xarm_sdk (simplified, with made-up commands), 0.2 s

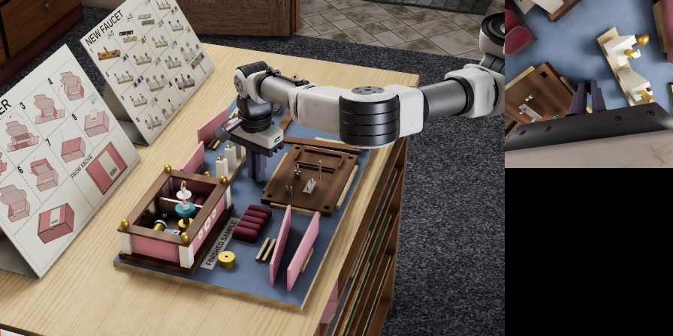R 690 170 35, 0 0 -100, 99 -13 0, 10. Base. Camera -72 1401 1060, 44 -69 -57, -86 -52 -2
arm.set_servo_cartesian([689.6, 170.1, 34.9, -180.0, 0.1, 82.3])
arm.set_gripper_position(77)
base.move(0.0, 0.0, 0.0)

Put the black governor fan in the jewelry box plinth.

arm.set_servo_cartesian([686.0, 168.2, 62.2, -179.7, 0.2, 83.3])
arm.set_gripper_position(57)
